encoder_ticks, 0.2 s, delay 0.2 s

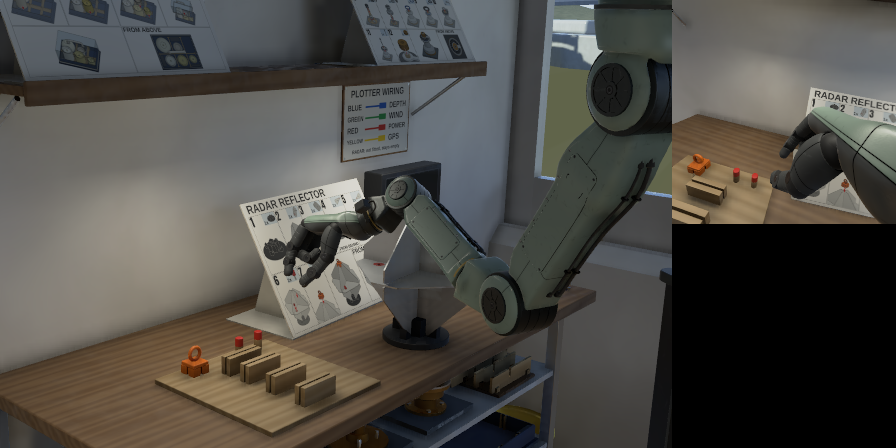R joints 76 26 88 37 -70 -8, 403 -598 164, 51 7 -86, 49 -84 23, 12, tips 20 34 149, 21 79 150, 8 53 89, -13 48 79. Torso joints 705. Base. Camera 745 990 651, -25 -94 -23, -97 25 2
2910,2338,3055,2474,1249,1958,12,20,34,149,21,79,150,8,53,89,-13,48,79,705,0,0,2048

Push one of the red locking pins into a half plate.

2849,2422,2846,2432,1288,1993,15,20,33,149,21,80,150,8,53,90,-13,48,80,705,0,0,2048
